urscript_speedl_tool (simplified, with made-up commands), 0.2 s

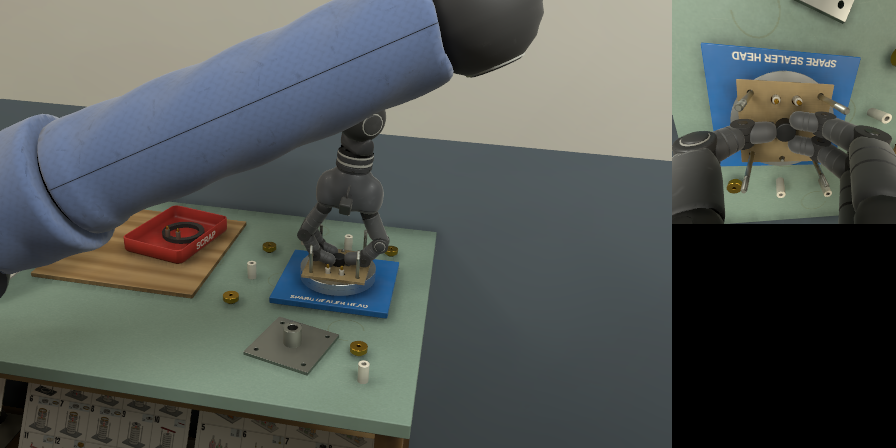R 26 570 1048, -10 100 2, -98 -10 18, 12, tips 0 -19 158, 15 15 160, -15 16 160. Base. Camera 620, 2 43 90, 100 -4 0

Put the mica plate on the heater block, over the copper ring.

speedl(in_tool([0.001, 0.002, 0.008, 0.00, 0.00, 0.00]), a=5)
rq_move(230)
set_thumb([0.000, -0.036, 0.012])
set_index([0.000, 0.029, 0.010])
set_middle([0.000, 0.042, 0.022])
set_base([0.000, 0.000, 0.00])
